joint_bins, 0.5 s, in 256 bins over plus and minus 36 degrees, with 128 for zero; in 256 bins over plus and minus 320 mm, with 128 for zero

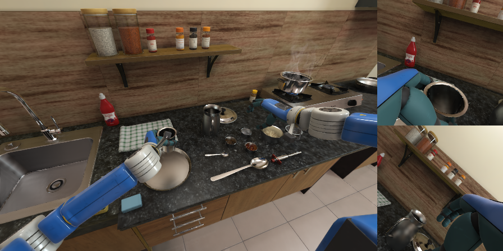R joints -14 108 2 122 16 -11 88, 561 -342 1084, 52 16 -84, 80 24 55, 58, tips 15 10 124, 21 83 125, 4 83 125. L joints 36 30 -45 124 -3 -83 125, 575 4 1011, 54 -64 -55, -76 -65 0, 53, tips 16 -12 124, 21 -79 125, 4 -81 125. Torso joints 617. Base. Head -9 38. Camera 138 -15 1419, 77 -12 -62, -15 -99 0

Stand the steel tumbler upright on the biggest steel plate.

126 128 130 128 128 128 128 154 128 128 128 128 128 128 128 128 128 99 138 115 113 102 169 143 101 128 128 128 128 128 128 128 128 128 128 128 128 128 128 128
